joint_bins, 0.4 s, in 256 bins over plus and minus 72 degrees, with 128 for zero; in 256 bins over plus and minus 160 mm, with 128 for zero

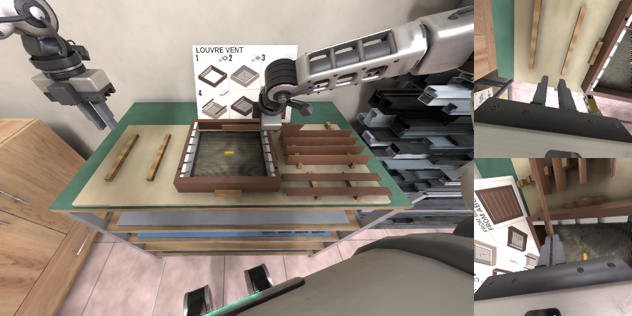R joints 113 48 -122 116 -113 68 0, 491 -229 127, 47 -14 -87, -84 24 -49, 2. L joints 113 33 -112 78 -69 86 24, 522 194 200, 0 0 -100, -29 -96 0, 20. Torso joints 391. Base. Head -17 49. Camera 115 -23 441, 63 -19 -75, -29 -96 0

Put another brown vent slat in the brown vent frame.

121 95 131 134 105 146 171 0 128 128 128 128 128 128 128 47 128 128 128 128 128 128
